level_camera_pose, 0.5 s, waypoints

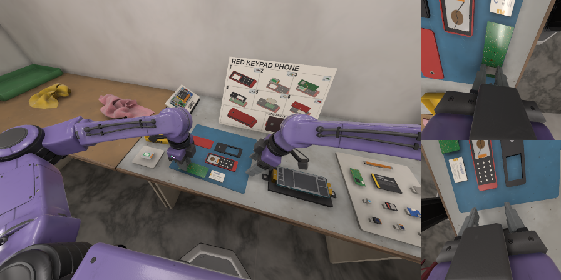R 151 452 288, -32 94 12, 35 0 94, 60. L -95 478 308, 0 100 0, -36 0 -93, 23. Base. Head 11 48. Camera 504, 0 74 67, 100 0 0
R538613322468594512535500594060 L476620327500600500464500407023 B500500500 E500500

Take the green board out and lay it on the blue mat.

L476622327500600500464500407015 E499500
